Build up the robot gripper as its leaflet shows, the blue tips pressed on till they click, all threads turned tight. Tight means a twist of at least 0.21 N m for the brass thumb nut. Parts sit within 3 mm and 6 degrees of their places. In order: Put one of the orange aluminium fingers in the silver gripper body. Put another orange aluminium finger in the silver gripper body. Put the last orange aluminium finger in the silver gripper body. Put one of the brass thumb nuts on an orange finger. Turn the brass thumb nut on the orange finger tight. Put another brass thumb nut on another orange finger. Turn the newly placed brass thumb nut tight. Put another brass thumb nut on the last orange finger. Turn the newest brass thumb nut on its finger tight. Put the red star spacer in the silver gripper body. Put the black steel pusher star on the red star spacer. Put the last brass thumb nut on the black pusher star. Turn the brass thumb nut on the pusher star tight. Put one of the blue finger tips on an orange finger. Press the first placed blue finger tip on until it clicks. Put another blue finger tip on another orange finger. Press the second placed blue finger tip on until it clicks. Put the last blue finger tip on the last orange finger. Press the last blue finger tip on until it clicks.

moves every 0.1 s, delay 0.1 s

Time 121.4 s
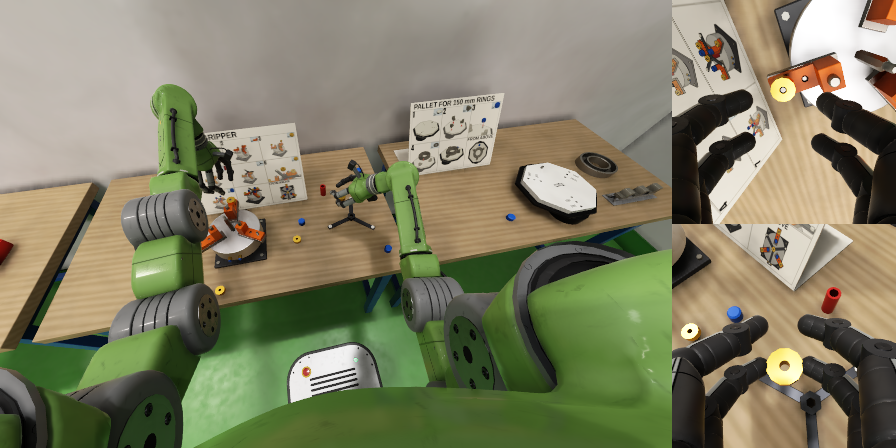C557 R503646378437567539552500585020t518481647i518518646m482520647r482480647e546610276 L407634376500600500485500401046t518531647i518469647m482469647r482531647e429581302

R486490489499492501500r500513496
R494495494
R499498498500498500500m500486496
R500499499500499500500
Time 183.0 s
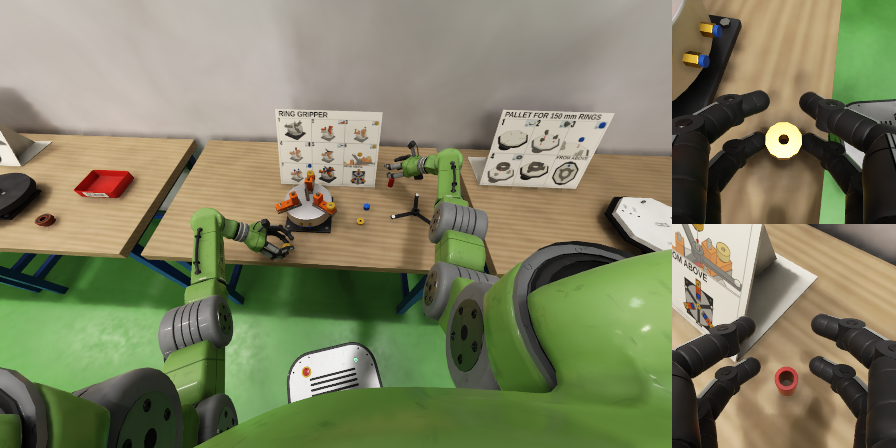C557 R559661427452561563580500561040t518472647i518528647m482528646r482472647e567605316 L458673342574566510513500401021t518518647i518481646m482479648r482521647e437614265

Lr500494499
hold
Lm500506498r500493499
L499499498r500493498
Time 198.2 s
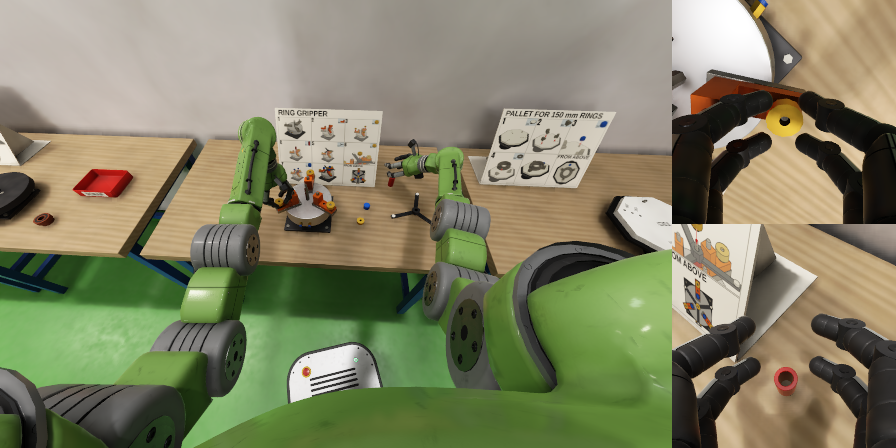C557 R559660427452562563580500561040t518472647i518528647m482528646r482472647e567603315 L450650373500600500429500430017t519518646i518484646m482483647r482517647e450595295

L500500498500444500500
L500500499500444500500i500497501
L499499499501444500500
L499499498501444500500i500499500
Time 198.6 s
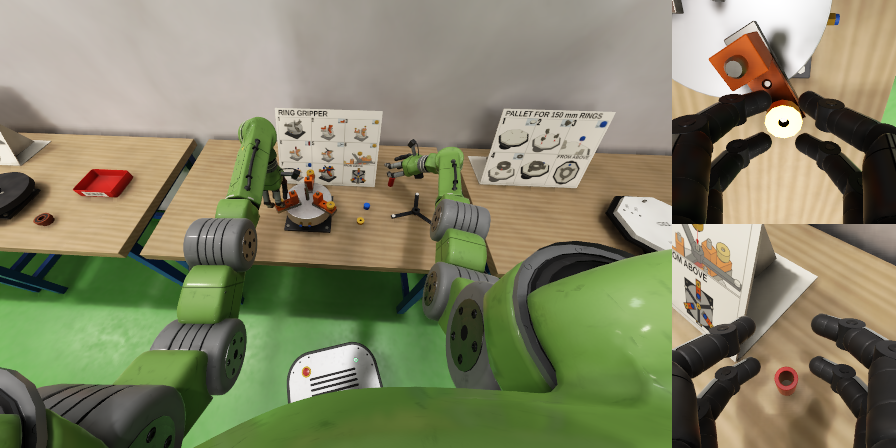C557 R559660427452562563580500561040t518472647i518528647m482528646r482472647e567603316 L450650373500600500505500400019t519518646i518482647m482483647r482517647e450590295

L499499497500444499500
L499498498500445500500
L499499499500445500500
L499500499500444500500
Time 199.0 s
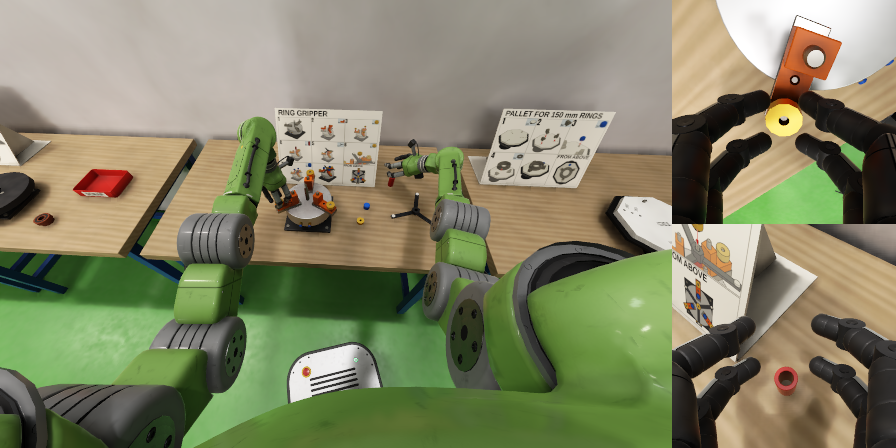C557 R559660427452562563580500561040t518472647i518528647m482528646r482472647e567603316 L450650373500600500577500436020t519518646i518482647m482483647r482517647e450586295

L499499498500444500500
L500499498501444500500i500501500
L500500498501446500500t500498500i500503500m500503500r500497500
L499502498500459500500t500495500i500505500m500505500r500495500
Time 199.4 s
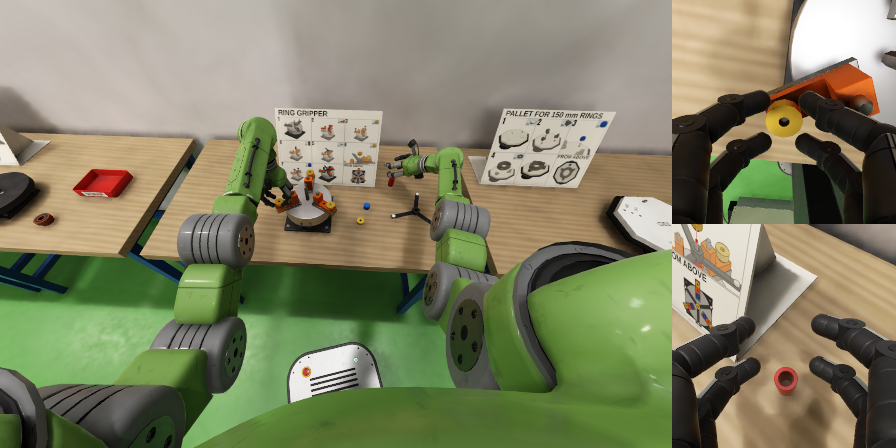C557 R559660427452562563580500561040t518472647i518528647m482528646r482472647e567603315 L450650373500600500600500504020t519518646i518482647m482483647r482517647e450586295

L499503498500474500500i500505500m500505500r500495500
L499502499500488500500t500499500i500501500m500501500r500499500
Lt500493497i500511496m500511496r500489496
Lt500486493i500521490m500521490r500479490
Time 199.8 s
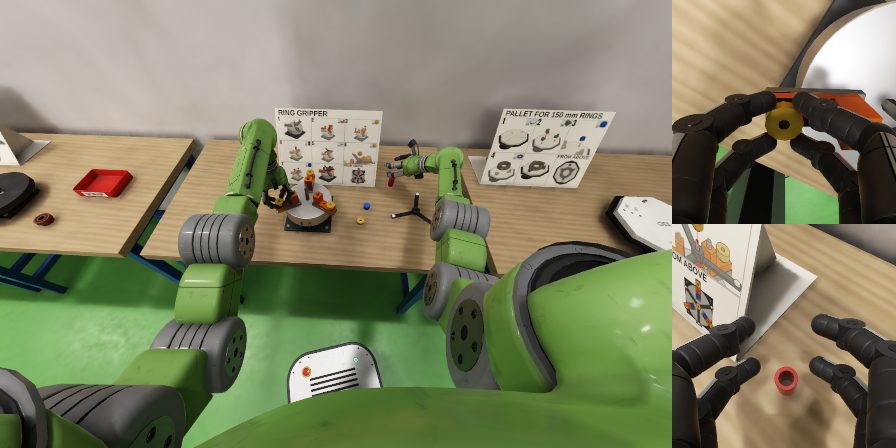C557 R559660427452562563580500561040t518472647i518528647m482528646r482472647e567603316 L450652373500600500589500546011t519513646i518487647m482487647r482513646e450587295

Lt500483492i500526487m500526487r500474487
L499499498501503500500t500492497i500512495m500515493r500487494e500505501
L500498499501522500500m500512495r500488495
L500498499500543500500
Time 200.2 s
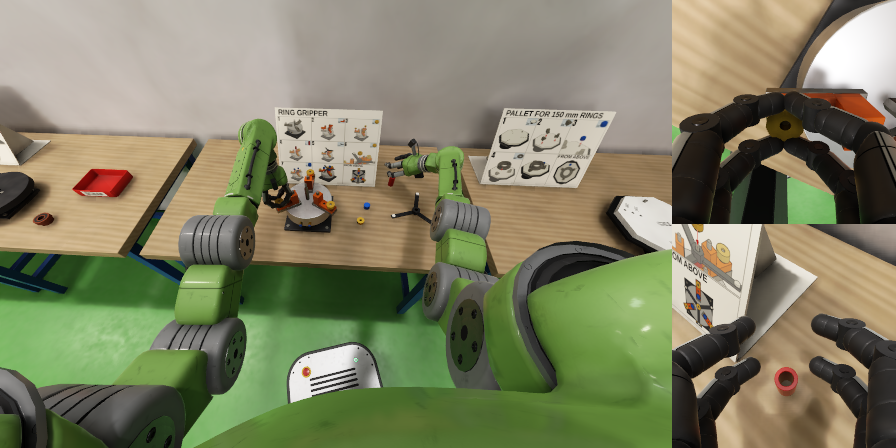C557 R559659427452562563580500561040t518472647i518528647m482528646r482472647e567602316 L450651373500600500591500541000t520507644i518493644m482493645r482508645e450587295

L500499499500553500500t499495498i500510495m500511495r500489495
L500499498500555500500t499497499i500508497m500509496r500491496
L500499498500555500500t499499500i500505498m500506498r500494498
L500499498500555500500t499500501i500503499m500504499r500496499
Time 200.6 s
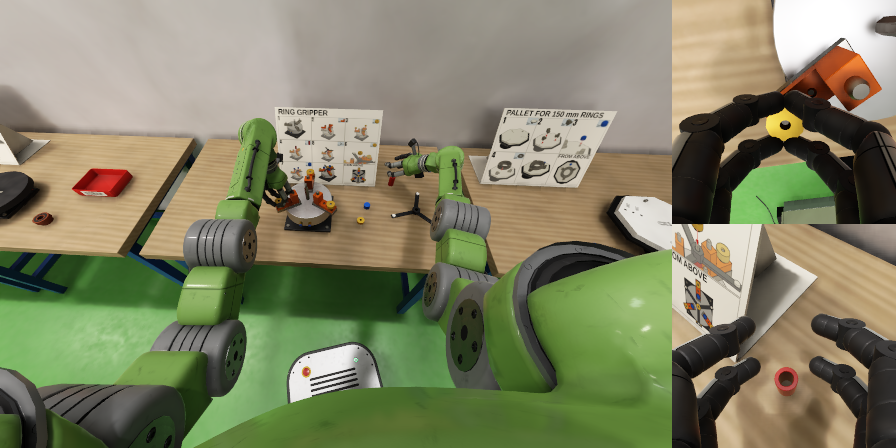C557 R559659427452562563580500561040t518472647i518528647m482528646r482472647e567602315 L450651373499600500594501465000t520507644i518493645m482492645r482508645e450590295

L500499498500555500500t499502501i500501500m500502500r500498500
L500499498500555500500t499502501i500501500m500501499r500498499
L499500498500555500500t499503501i500499500r500499500
L499500498500555500500m500501500
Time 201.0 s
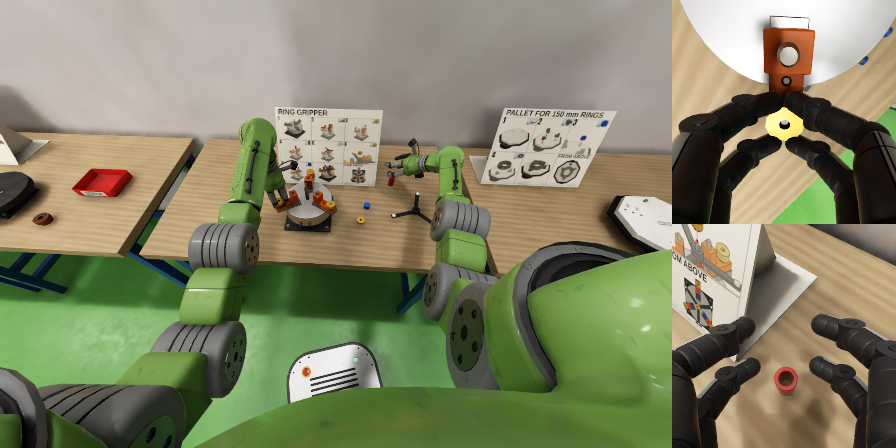C557 R559659427452562563580500561040t518472647i518528647m482528646r482472647e567603315 L450651373500600501538501408000t519508645i518491646m482491646r482509646e450594295

L499500498500554500500m500501500r500499500
L499500498500555500500m500499500r500500499
L499500498500555500500m500499500r500500499
L500500498500554500500t500501500i500501500
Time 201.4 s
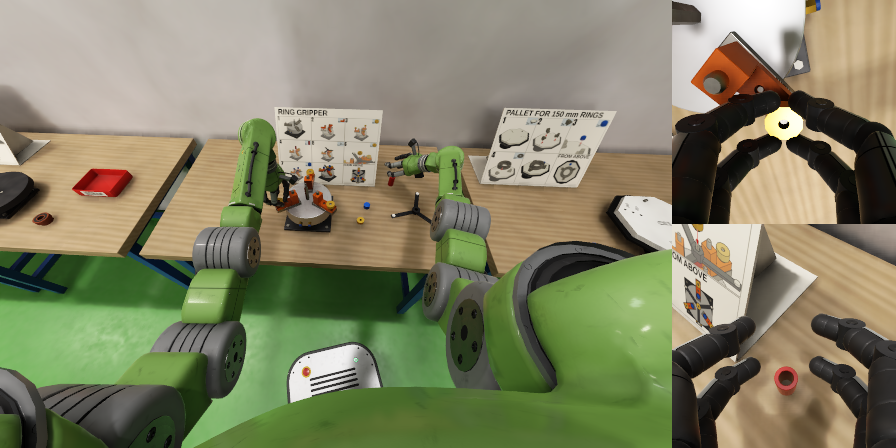C557 R559659427452562563580500561040t518472647i518528647m482528646r482472647e566603315 L450651373500600501459501409005t519510646i518489646m482491646r482510646e450597295

L500500498500554501500r500499500
L499500498500555501500t499500500i500502500m500501500r500498500
L499499498500555500500t500497499i500505498m500504498r500495498
L499499498500555500500i500506498m500505498r500494498
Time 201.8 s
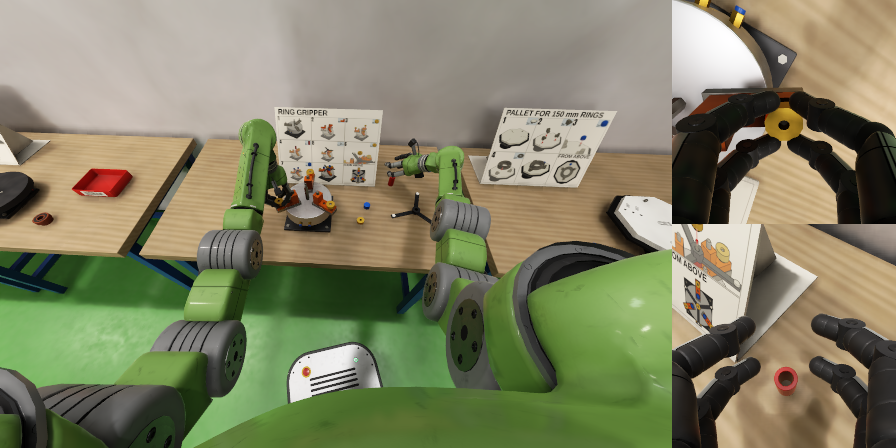C557 R559659427452562563580500561040t518472647i518528647m482528646r482472647e566603315 L450651373500600501405500468006t519511646i518489646m482490646r482511646e450601296

L499499498500555500500t500498499i500505498m500504498r500495498
L499499498500555500500i500503499m500502499r500497499
L499499498500555500500t499500500m500501500
L499499498500555501500i500502499r500498500
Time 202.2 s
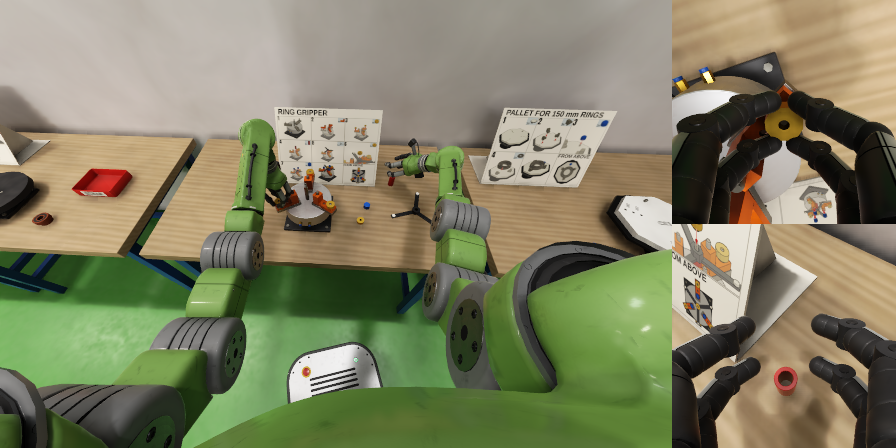C557 R559659427452562563580500561040t518472647i518528647m482528646r482472647e566603315 L450651373500600500412500547004t519510646i518490646m482491645r482510646e450603296

L499499498501554501500t500499500i500503499r500497499
L499499498500554500500
L499499498500555500500t500499500i500502500r500498500
L499500498500555500500i500501500m500501500r500499500
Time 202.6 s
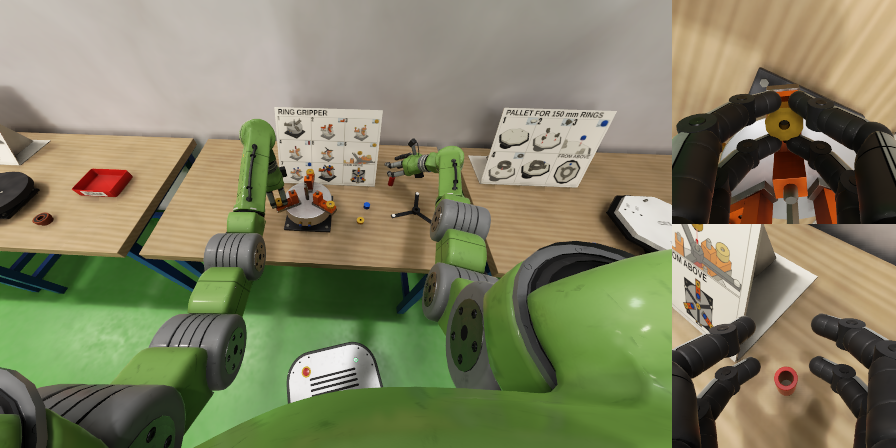C557 R559659427452562563580500561040t518472647i518528647m482528646r482472647e566603315 L450651373500600500474500597005t519510646i518490646m482491646r482510646e450606297

L499499498500554500500t500501500m500500499
L499499498500551500500i500501499m500499500
L499500498500532500500t500502500i500499499m500498500r500501499
L499500499501512500500t500504500i500496500m500495501r500504500
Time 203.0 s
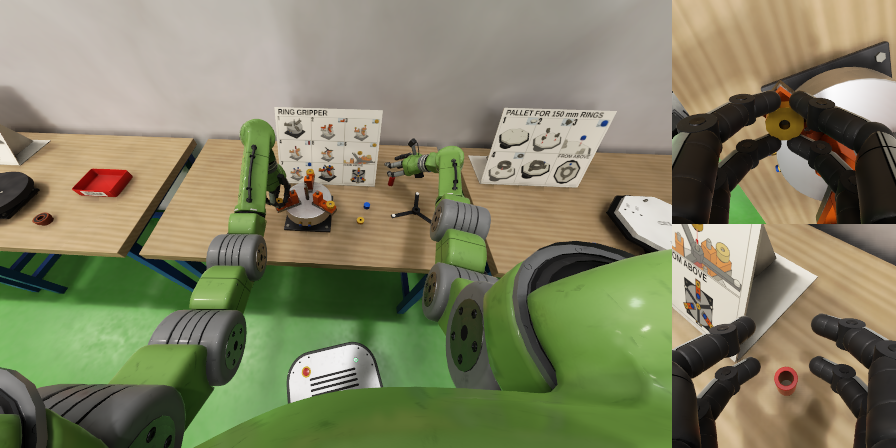C557 R559659427452562563580500561040t518472647i518528647m482528646r482472647e566603315 L450651373500600500548500588006t519511646i518489646m482490646r482511647e450608298

Lt500506500i500493500m500493501r500507500
Li500494501m500493501
Lr500507501
L500499499500498500500r500507501
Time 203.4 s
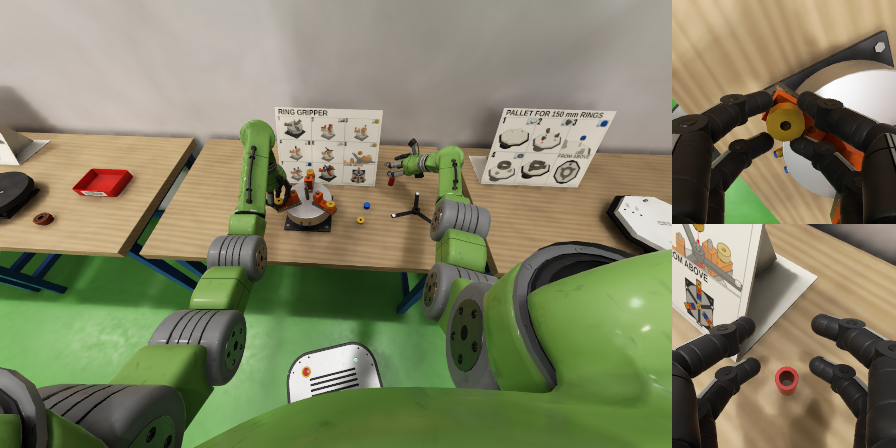C557 R559659427452562563580500561040t518472647i518528647m482528646r482472647e567603316 L450651373500600501552499586017t519517646i518484646m482484647r482513646e450609298

L500496499500491500500r500508502
L500495499500481500500
L501496499500465500500r500507502
L501498498500452499500
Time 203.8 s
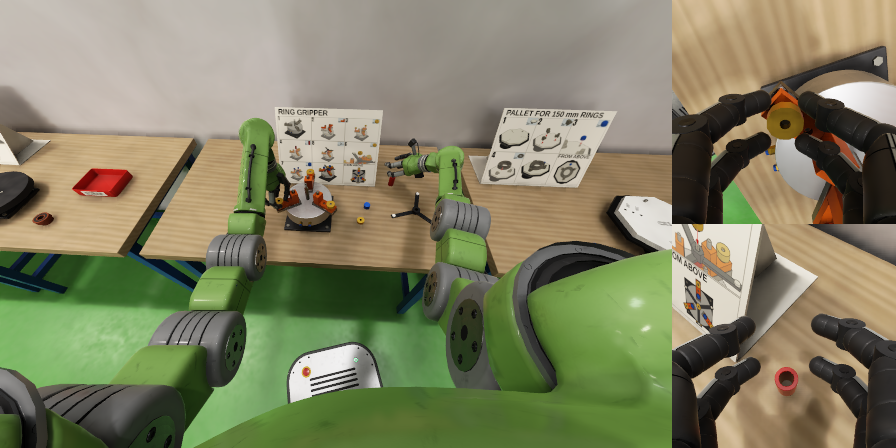C557 R559659427452562563580500561040t518472647i518528647m482528646r482472647e567602316 L450650373500600501540499592019t519517646i518483647m482482647r482517646e450608297

L500499498500445499500
L499499499499444500500r500499500
L499499498499444500500r500496499
L499499498500444500500
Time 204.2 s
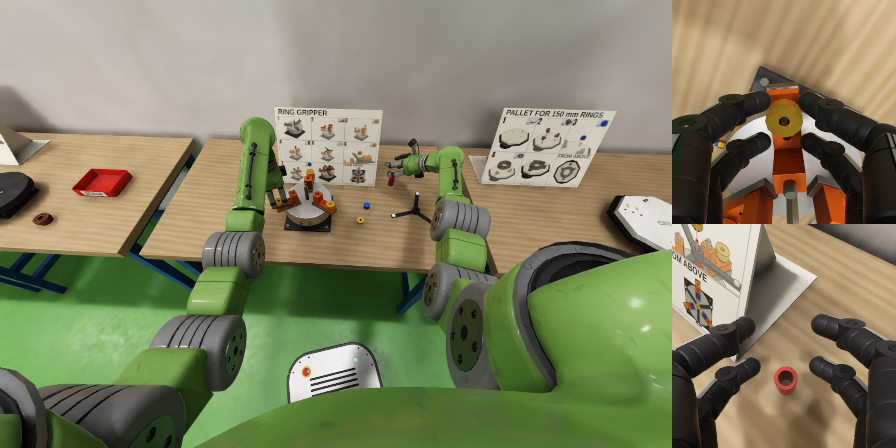C557 R559659427452562563580500561040t518472647i518528647m482528646r482472647e566603315 L450650373500600500455500589019t519517646i518483647m482482647r482521648e450604297

L499499498500444500500
L499499499500444500500
L499499498500445500500
L500499498501445500500
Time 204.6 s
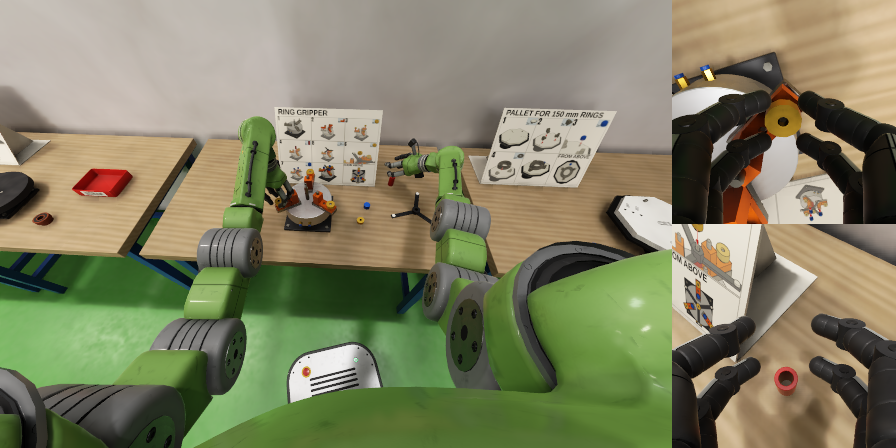C557 R559659427452562563580500561040t518472647i518528647m482528646r482472647e567603315 L450650373500600500403500526019t519517646i518483647m482483647r482518647e450600296

L500500499501444500500
L500500500500444499500
L500500499500444499500
L499499498500444500500
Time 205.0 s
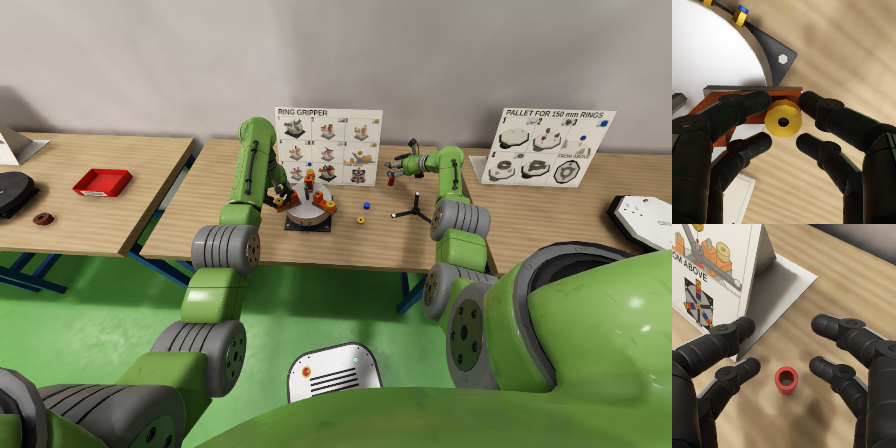C557 R559659427452562563580500561040t518472647i518528647m482528646r482472647e566602316 L450650373500600500416500446019t519517646i518483647m482483647r482518647e450596295

L499499498500444500500
L500499499500444500500
L500499499500444500500i500496501
L500499499500444500500
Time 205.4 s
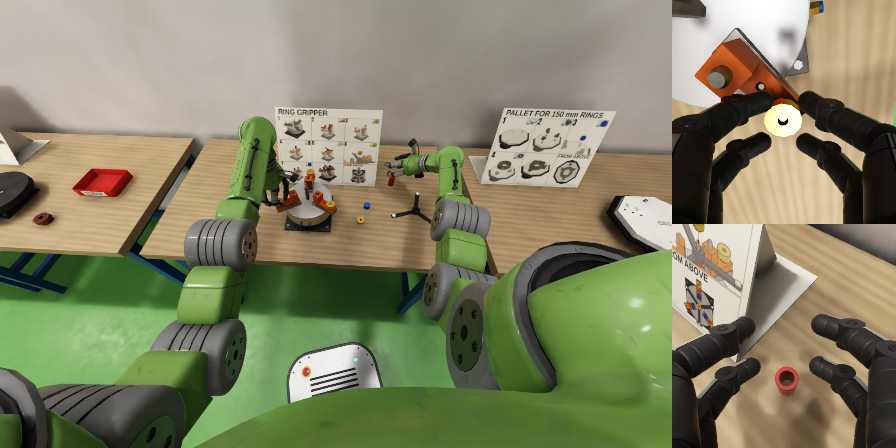C557 R559659427452562563580500561040t518472647i518528647m482528646r482472647e567603316 L450650373500600500474500404017t519517646i518484646m482482647r482518647e450591295

L499499498501445500500i500499500
L499499498501445500500
L499499498500444499500
L499499498500444499500
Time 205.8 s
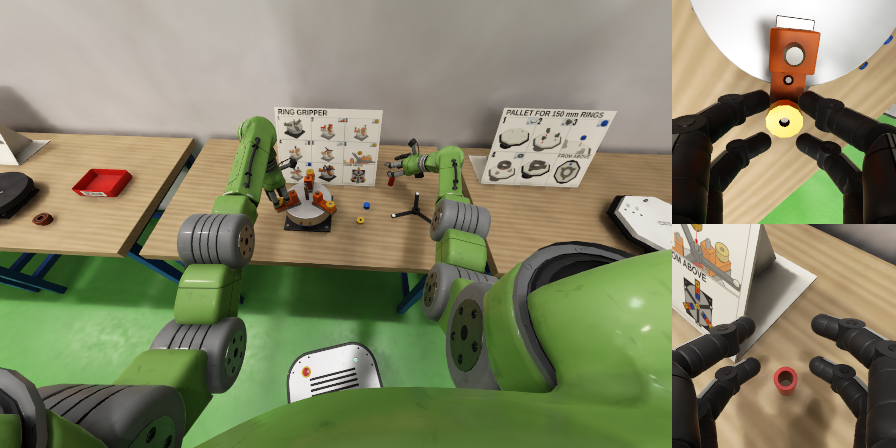C557 R559659427452562563580500561040t518472647i518528647m482528646r482472647e566603315 L450650373499600500554501416019t519517646i518482647m482482647r482518647e450586295

L499499498500444500500
L499500498500444500500
L500499499501444500500
L500499498501447500500t500498501i500503500m500503500r500497500
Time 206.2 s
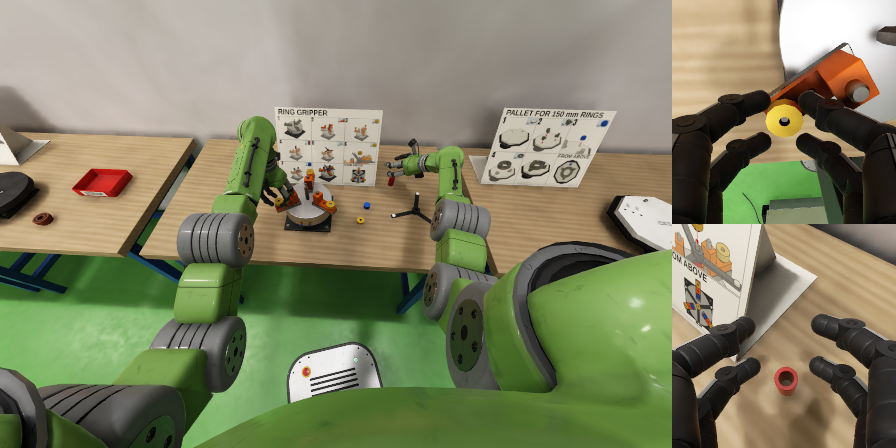C557 R559659427452562563580500561040t518472647i518528647m482528646r482472647e567603315 L450650373500600500599500483019t519517646i518482647m482482647r482518647e450586295

L499501498500459500500t500496501i500505500m500505500r500494500
L499504498500474500500t500495500i500505500m500505500
L499503498500488500500t500496498i500506498m500506498r500494498
L499501498500496500500t500488495i500517493m500517493r500483493
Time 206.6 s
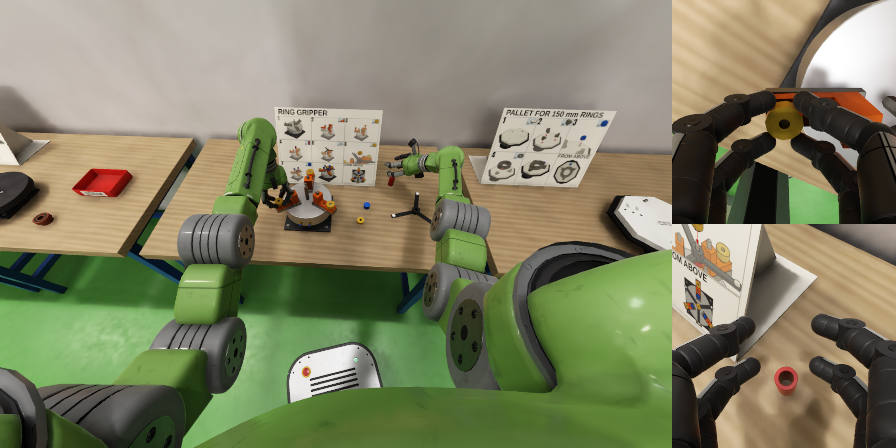C557 R559659427452562563580500561040t518472647i518528647m482528646r482472647e566603315 L450651373500600500590500543012t519514647i518486647m482486647r482514647e450586295

Lt500498499i500503499m500503499r500497499
Lt499495499i500507498m500507498r500492497
Re500498502 L500499499500504500500t499492497i500513494m500512495r500486494e500505503
Re500497502 L500499499500523500500i500513494r500486494e500511503
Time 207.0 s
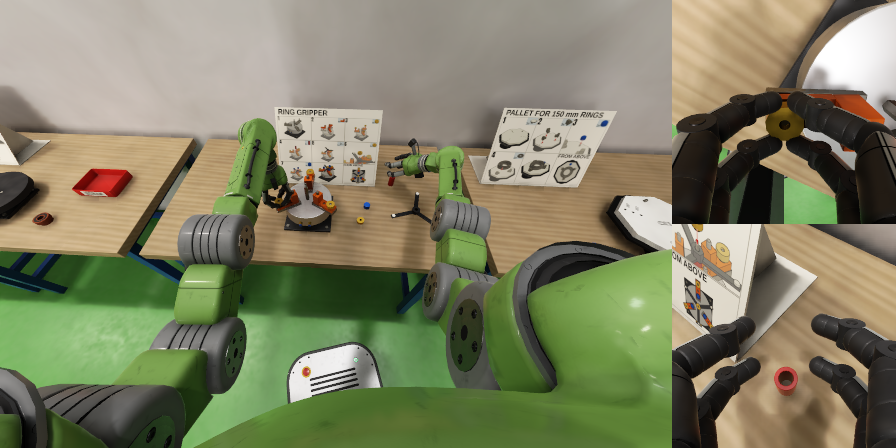C557 R559659427452562563580500561040t518472647i518528647m482528646r482472647e566602315 L450651373500600500589500546002t519509645i518491645m482492645r482510646e450587295

L499499499500543500500t500495498i500509496m500508496r500490496
L499499498500553500500t500498499i500506498m500504498r500494498
L499499498500555500500t499500500i500503499m500502499r500496499
L499499499500555500500t499501500i500502499m500501500r500498499
